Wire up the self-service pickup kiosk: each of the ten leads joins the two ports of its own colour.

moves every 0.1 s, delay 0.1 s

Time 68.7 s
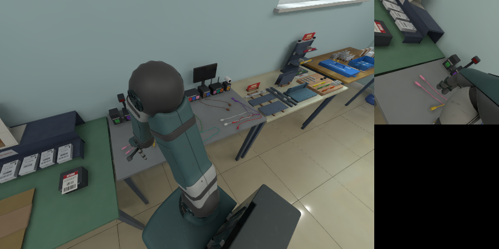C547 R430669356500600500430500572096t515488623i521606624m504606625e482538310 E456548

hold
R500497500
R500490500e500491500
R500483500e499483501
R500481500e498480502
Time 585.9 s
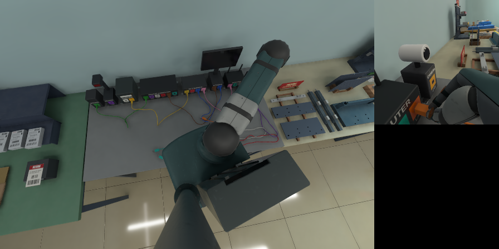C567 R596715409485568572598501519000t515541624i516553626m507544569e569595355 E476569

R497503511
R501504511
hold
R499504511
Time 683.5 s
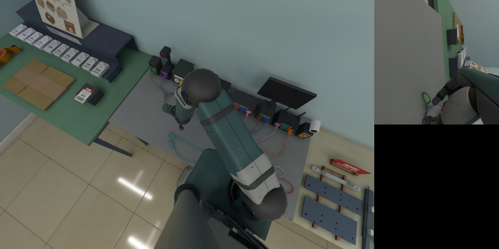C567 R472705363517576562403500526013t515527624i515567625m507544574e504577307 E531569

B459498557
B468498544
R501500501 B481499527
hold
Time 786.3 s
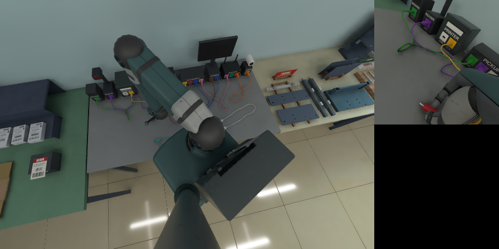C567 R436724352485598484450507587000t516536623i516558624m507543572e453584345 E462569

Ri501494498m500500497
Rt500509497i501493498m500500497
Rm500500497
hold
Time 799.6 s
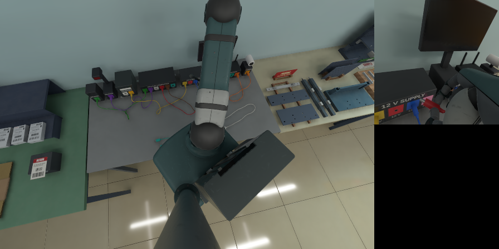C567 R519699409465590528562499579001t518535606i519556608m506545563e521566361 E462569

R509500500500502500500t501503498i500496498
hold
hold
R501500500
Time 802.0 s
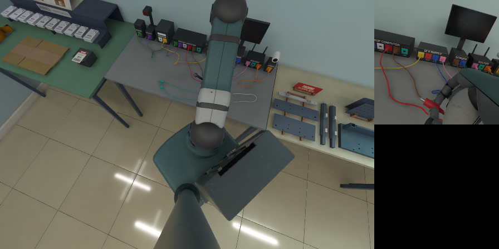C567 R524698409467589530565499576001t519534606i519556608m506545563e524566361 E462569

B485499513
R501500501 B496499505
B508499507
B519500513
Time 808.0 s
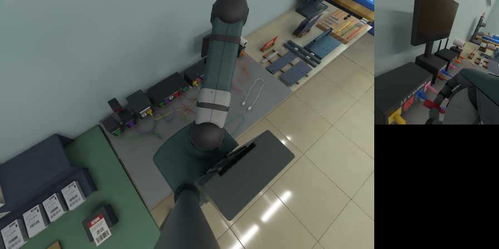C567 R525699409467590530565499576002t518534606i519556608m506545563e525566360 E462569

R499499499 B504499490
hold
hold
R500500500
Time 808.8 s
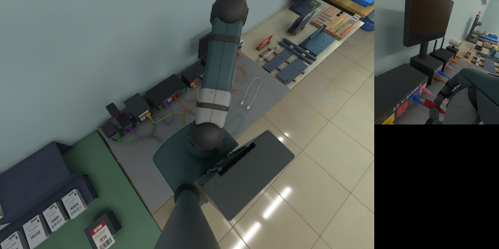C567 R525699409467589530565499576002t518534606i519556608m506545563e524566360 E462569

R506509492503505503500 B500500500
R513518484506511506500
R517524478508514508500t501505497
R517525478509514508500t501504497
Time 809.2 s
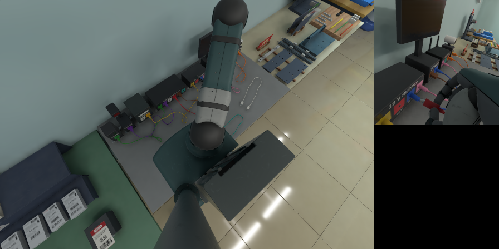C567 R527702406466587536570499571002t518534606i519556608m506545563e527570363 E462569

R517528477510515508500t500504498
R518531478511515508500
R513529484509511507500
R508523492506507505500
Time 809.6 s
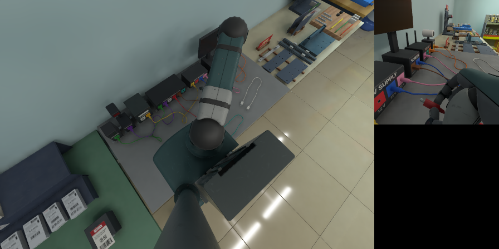C567 R534713398465577554584499555001t518534606i519556608m506545563e535588369 E462569

R503513498
R501506500
R499507503501500500500
R496512507501499501500
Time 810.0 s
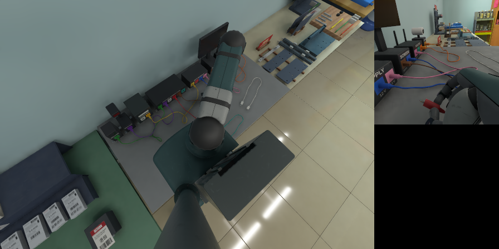C567 R536719396466572560587500549001t518534606i519556608m506545563e537598370 E462569

R495514509503500501500
R496512507503500502500
R497507504
R499502502502500501500
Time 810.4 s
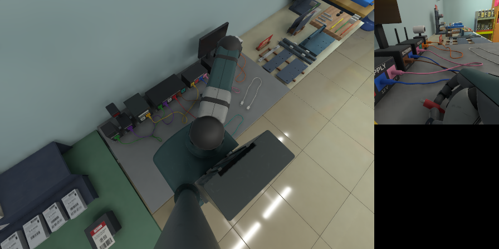C567 R534724399464569563587500550001t518534606i519556608m506545563e535605371 E462569

R498504504503501502500
R496508507505501503500
R495508509505500503500
R496505508504500502500
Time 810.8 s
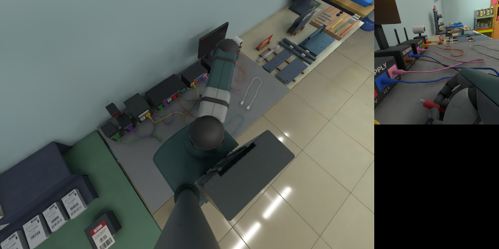C567 R533726402463565566587500549001t518534606i519556608m506545563e534609372 E462569

R497502506
R497502504501500501500
R498502503t500506498i501493497
Rt500507497i501492496
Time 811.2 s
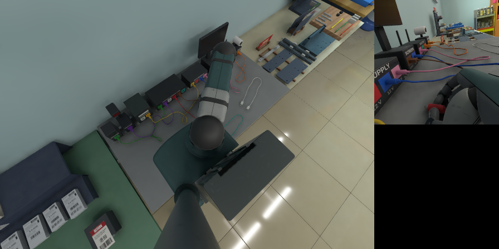C567 R531727404462562568587500549001t518534606i519556608m506545562e533611373 E462569

R500501501500500500500
Rt501509496i502491495
Rt501510495i502490494
Rt500511495i502489494
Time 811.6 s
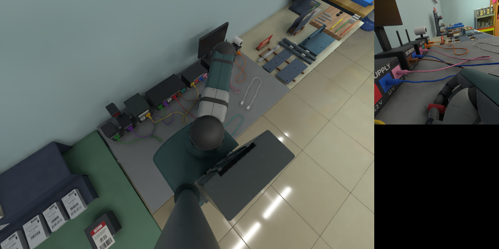C567 R531727405462562569587500549001t518534606i519556608m506545562e533611373 E462569

R499495500t500511494
R499488500
R499482501t501510495i502490494
R498480502t501507497i502493496
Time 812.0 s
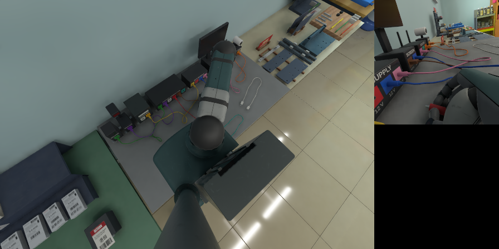C567 R531725404461562568587500549001t518534606i518556609m506545563e533609372 E462569

R496481505501499500500t500505498i501494497
R494485507501498499500
R495491505
R497496503500499500500
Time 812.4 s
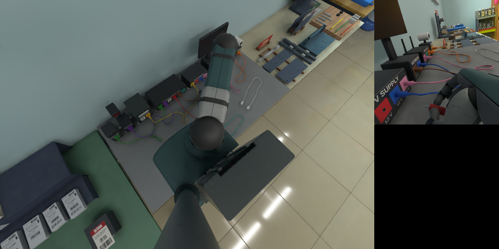C567 R530718406461562568586499550001t517534606i518556609m506545563e531602372 E462569

R495497505500498500500
R492496509501497499500
R490497512501496499500
R490498512500497499500
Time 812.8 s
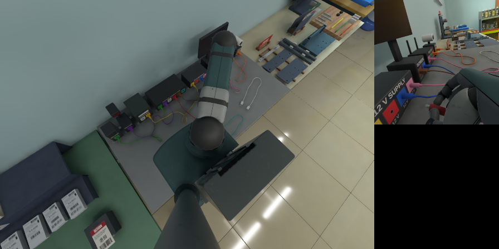C567 R528716408459562568585499553001t517534606i518556609m506545563e529600372 E462569

R493498508500498500500
R496499504500499500500
R494501506501498499500
R490503511501496499500
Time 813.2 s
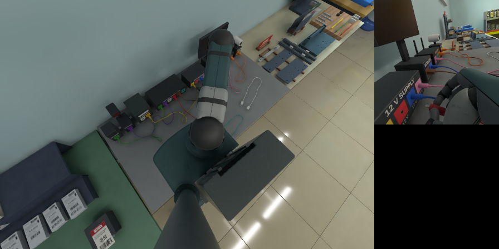C567 R525715412458562566583498555001t517534607i518556609m506545563e527599373 E462569

R488506513501496499500
R489507513500496499500
R491507510500497499500
R493505508
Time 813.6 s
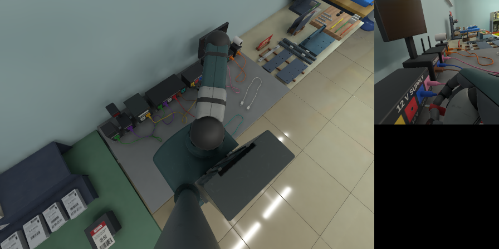C567 R521717416456562565581496559001t517534607i518556609m506545563e524601374 E462569

R496503504501499500500
R498501502
hold
hold
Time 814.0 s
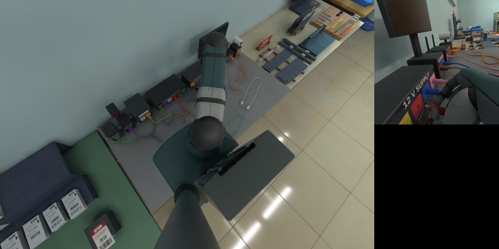C567 R519719419454561564579495561001t517534607i518556609m506545563e522603374 E462569

hold
hold
R504498496500501500500
R507497492500502500500
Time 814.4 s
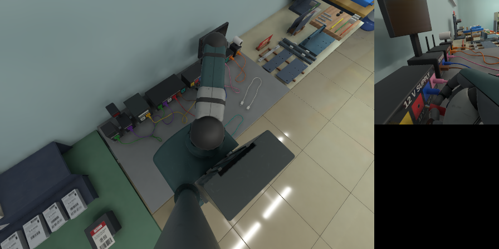C567 R518719419454561564579495561001t517534607i518556609m506545563e522603374 E462569

R511496488499502499500
R513496486498502498500
R516499482494502497500
R518502479491502496500
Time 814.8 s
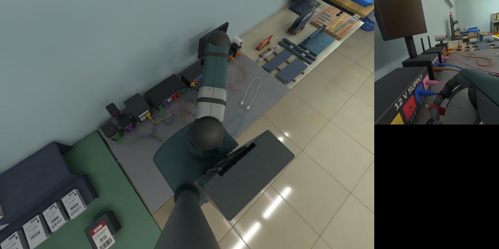C567 R522717414457563565581495559001t517534607i518556609m506545563e525601373 E462569

R515503483492501496500
R510503489494500497500
R506503494496500497500
R505502495496499498500
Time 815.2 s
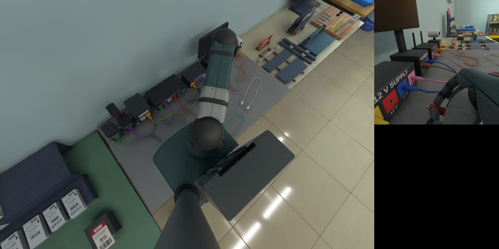C567 R528719407461571558582497558001t517534607i518556609m506545563e529597372 E462569

R508506491492499497500
R511509489490498496500
R508510492491498496500
R503508498495498497500
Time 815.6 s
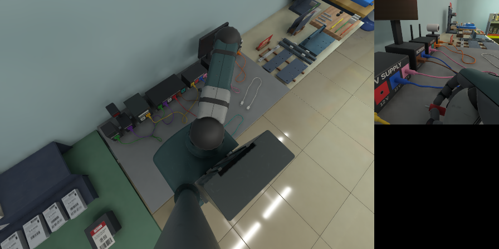C567 R531721404464578550581499559001t517534607i518556609m506545563e532595371 E462569

R500505501
R499503501499499499500
R497505503499498500500
R494509506499498499500
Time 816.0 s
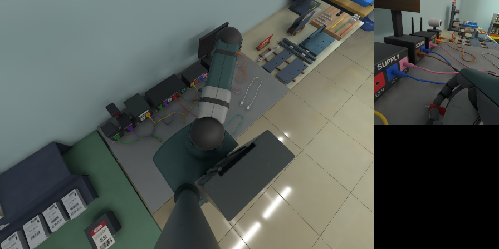C567 R532724403465582546579500561001t517534607i518556609m506545563e533596371 E462569

R495509506499498499500
R497506504499498499500
R499503502
R499503501t501504498i501495497
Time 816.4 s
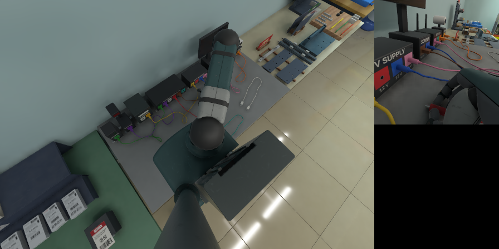C567 R531727405464582544577500563001t517534607i518556609m506545563e531598372 E462569

Rt500501499i500498499
Rt500499500i500501500
Rt499496501i499503500
Rt499495501i499505500
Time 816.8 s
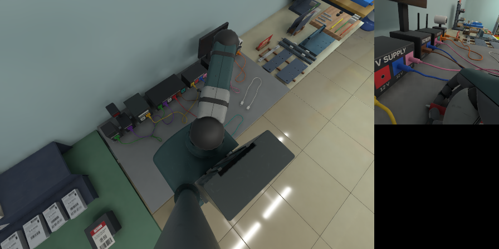C567 R530727406464583543577500564002t518534606i518556608m506545563e531598372 E462569

hold
Rt500497500
Ri500502501
R501501499
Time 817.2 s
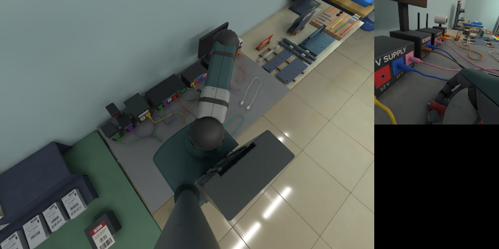C567 R530728406464583543577500564008t517530606i518560608m506545563e531598372 E462569

R503501495
R506502492499502500500
R505502493i499501501
Ri500500499m500499512
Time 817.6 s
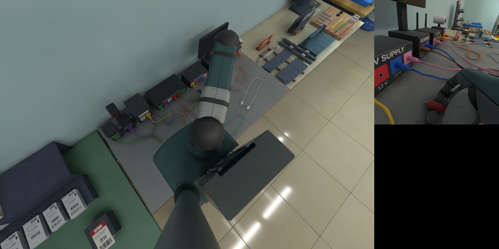C567 R531728404465583543577500564009t518529606i518561608m506545563e532598372 E462569

R500502499500500500500t500503499i500498498m500499510
Rt500506498i501494497m500500504
Rt500508497i501492496m500500497
Rt500508497i501492497
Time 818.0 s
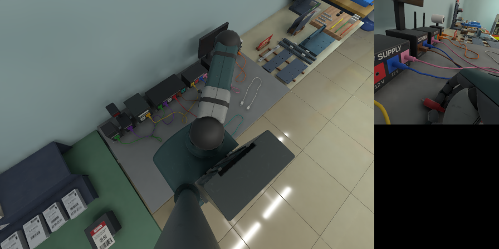C567 R532728403465583543578500563005t518531605i519559606m506544571e533599372 E462569

Rt500506498i501494498m500500497
Rt500503500i500497500m500500497
Rm500500497
Rt500503499i501495499m500500497
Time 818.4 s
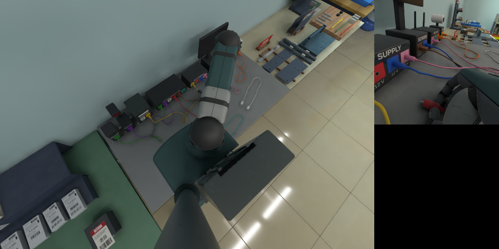C567 R532728403465583543578500563001t518534605i519556606m507544567e533599372 E462569

R500501501501501501500t500505498i501494497
R500501500504503503500t500506497i501493496m500501498
R500500500507506506500t501507497i502492496
R500500500510508507500m500501499
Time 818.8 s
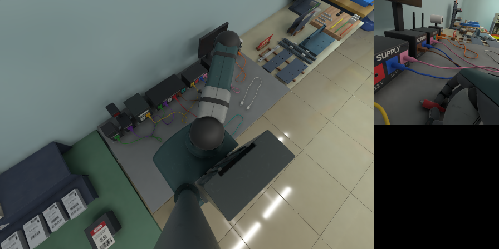C567 R532728403465582545579500562000t518535605i519556607m507544564e533600372 E462569

R500500500512508508500t501506497i501493496
R499500500512507508500t501503499i500496498
R499500500510506507500t501501499i500497498
R500500499507503504500
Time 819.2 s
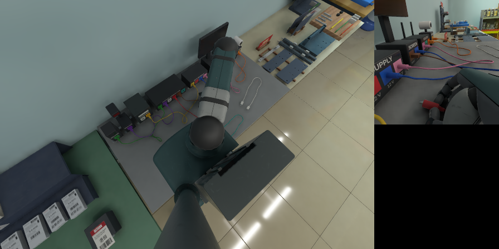C567 R532727404462569561585500552001t518535606i519556607m507545563e533607372 E462569

hold
hold
R500500501500500500500
hold
R500497500
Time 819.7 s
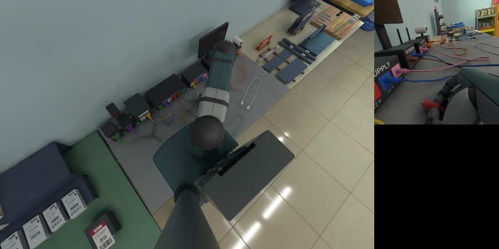C567 R532727404462564567587500550002t518535606i519557607m507545563e533610372 E462569

R500493500
R500489500
R499487500
R499484502
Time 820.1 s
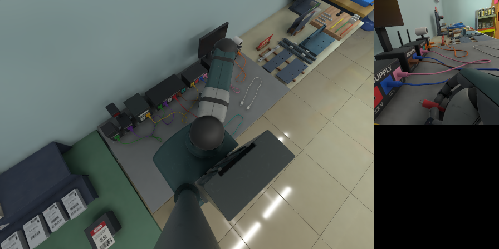C567 R532724404462564566587500550002t518535606i519557607m507545563e533607372 E462569

R498484503500499500500
R498489502
R498495501
R498495502
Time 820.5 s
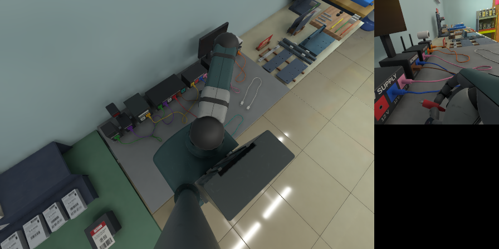C567 R531719405461564566586500550002t518534606i519557607m507545563e532601372 E462569

R497491504499499500500
R495491506498498499500
R494494506497497499500
R496498504
